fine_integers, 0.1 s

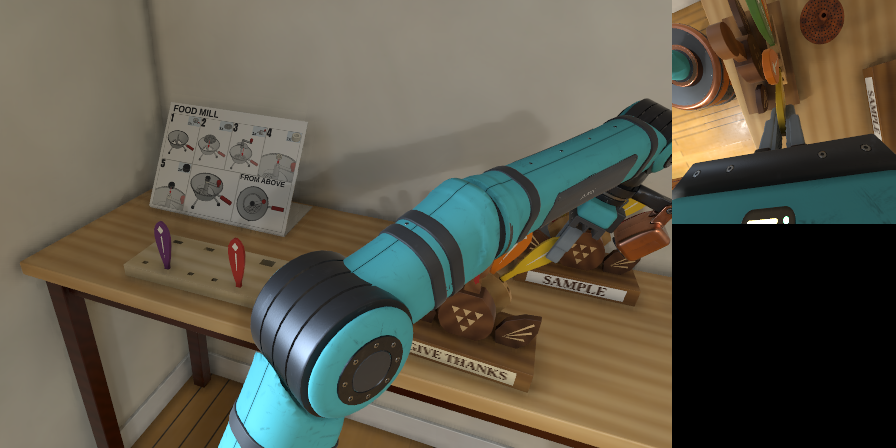R 759 -294 209, -3 31 -95, 100 6 -1, 7. Camera -8 -260 606, 79 39 -48, 46 -89 4
75851,-29443,20950,-19804,-21040,-3102,720

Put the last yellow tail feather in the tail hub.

75819,-28984,20393,-19802,-21029,-3110,20
